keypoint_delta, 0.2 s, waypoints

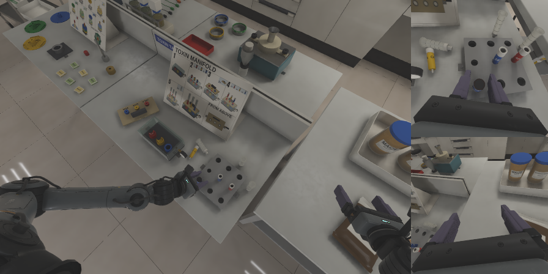R 441 557 93, 24 58 78, 95 0 -30, 94. L -18 782 203, 60 69 40, 56 0 -83, 40. Base. Head 29 63. Camera 836, 0 89 46, 100 0 0

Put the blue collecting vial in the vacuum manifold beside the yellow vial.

R500500500 L500500500487500520514500480 E501500
